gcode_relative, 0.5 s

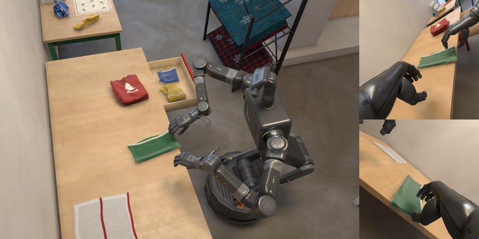R 518 -75 836, 44 13 -89, 86 25 46, 45, tips 15 17 124, 21 77 125, 4 77 126, -12 77 122, -27 79 109. L 527 183 922, 17 -17 -97, -71 66 -24, 39, tips 15 -20 124, 21 -74 125, 4 -74 125, -13 -75 122, -28 -77 109. Base. Camera 788 1008 2383, -16 -60 -78, -98 18 6

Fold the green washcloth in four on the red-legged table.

T1 G91 G1 X1.0 Y-1.1 Z-28.0 A0.3 B-1.4 C0.0 S45.4
T1 M100 (ring) -0.2 0.8 -1.1
T1 M100 (little) -0.9 0.6 0.0
T2 G91 G1 X0.3 Y-0.3 Z-0.3 A0.0 B0.0 C0.0 S39.7
